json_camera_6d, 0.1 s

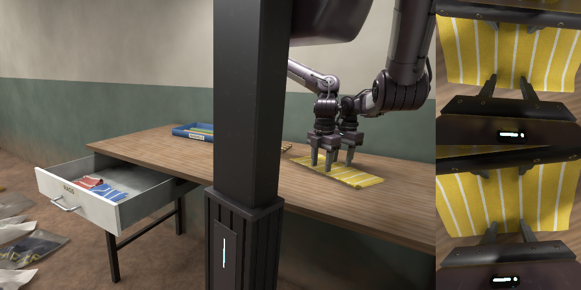R 464 61 962, -5 96 26, -44 -25 86, 48. L 371 73 918, 4 95 31, 44 26 -86, 51. Base. Camera 1202, 0 -96 -28
{"right": {"position": [0.464, 0.061, 0.962], "rotation": [-0.895, 0.074, -0.440, -0.444, -0.252, 0.860], "gripper": 0.048}, "left": {"position": [0.371, 0.073, 0.918], "rotation": [0.896, -0.174, 0.408, 0.442, 0.260, -0.859], "gripper": 0.051}, "base": [0.000, 0.000, 0.000]}

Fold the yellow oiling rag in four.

{"right": {"position": [0.465, 0.071, 0.965], "rotation": [-0.895, 0.074, -0.440, -0.443, -0.255, 0.859], "gripper": 0.048}, "left": {"position": [0.371, 0.078, 0.919], "rotation": [0.896, -0.174, 0.408, 0.441, 0.260, -0.859], "gripper": 0.051}, "base": [0.000, 0.000, 0.000]}
